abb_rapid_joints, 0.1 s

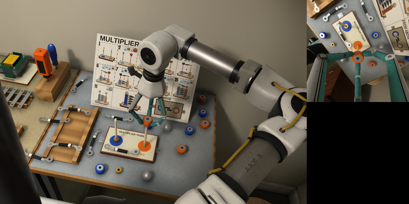R joints 117 43 -100 106 -74 89 -58, 477 -110 172, 0 1 -100, 51 -86 0, 27, tips 0 -20 199, 17 10 200, -17 10 200. Torso joints 270. Base. Camera -75 -163 870, 67 5 -74, 17 -98 9
MoveAbsJ [117.2,42.7,-100.4,106.5,-74.4,89.3,-58.0], vmax, fine, tool0;
g_MoveTo 27.4;
Set_thumb [0.0,-20.5,199.1];
Set_index [17.0,10.0,199.5];
Set_middle [-17.3,10.2,199.6];
Set_torso [269.7];
Set_base [0.0,0.0,0.0];

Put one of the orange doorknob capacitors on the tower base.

MoveAbsJ [116.5,42.8,-100.8,107.1,-75.2,88.5,-57.7], vmax, fine, tool0;
g_MoveTo 12.4;
Set_thumb [0.0,-10.0,196.2];
Set_index [2.7,1.8,194.6];
Set_middle [-3.0,2.1,194.6];
Set_base [-0.1,0.1,0.0];
